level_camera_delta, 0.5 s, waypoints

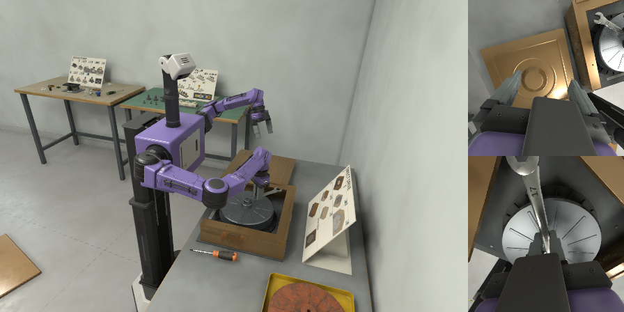R 142 833 1164, 0 100 1, 48 0 -88, 17. L 190 666 1512, 27 93 -26, -70 -1 -72, 94. Base. Camera 941, 2 47 88, 100 -3 0

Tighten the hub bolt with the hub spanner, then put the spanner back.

R506501487500510500483 L500500499500500500500 B500500500
